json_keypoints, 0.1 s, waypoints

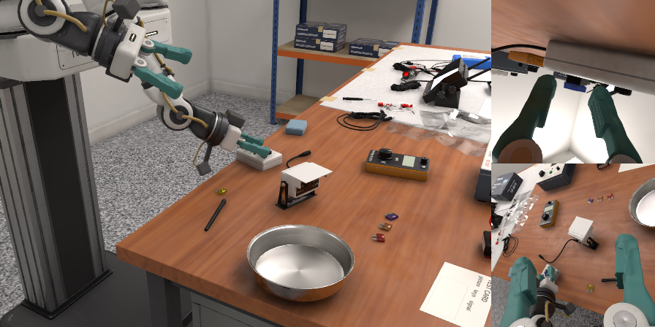R 431 -171 263, 74 52 -42, 40 -85 -35, 72. L 430 90 44, 63 62 -47, -70 71 0, 31. Camera 867 -736 449, -45 79 -43, 87 50 0
{"right": {"points": [342.1, -233.5, 313.1, 412.5, -131.6, 278.7, 449.5, -209.6, 246.8]}, "left": {"points": [354.5, 16.3, 100.4, 412.3, 108.5, 43.8, 447.8, 72.3, 43.8]}}

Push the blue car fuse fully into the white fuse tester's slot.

{"right": {"points": [342.3, -233.4, 313.2, 412.8, -131.6, 278.8, 449.8, -209.6, 247.0]}, "left": {"points": [353.4, 16.7, 97.9, 416.7, 103.2, 41.3, 441.0, 78.4, 41.2]}}
